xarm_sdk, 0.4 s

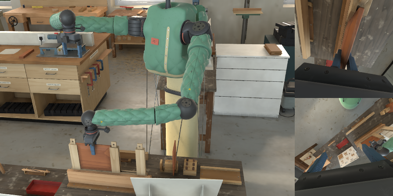R 641 -299 675, 0 0 -100, 0 100 0, 110. L 841 -10 222, 0 0 -100, 91 42 0, 17. Base. Camera 1814 1067 1231, -73 -53 -44, -57 82 -4
right.set_servo_cartesian([640.7, -298.6, 674.8, -180.0, -0.1, 180.0])
right.set_gripper_position(850)
left.set_servo_cartesian([840.7, -9.6, 221.6, -179.8, 0.0, 114.9])
left.set_gripper_position(130)
base.move(0.0, 0.0, 0.0)

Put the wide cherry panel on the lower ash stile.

right.set_servo_cartesian([640.2, -298.6, 675.1, -179.9, -0.1, 180.0])
left.set_servo_cartesian([839.8, -9.7, 221.2, -179.9, -0.1, 114.9])
left.set_gripper_position(303)
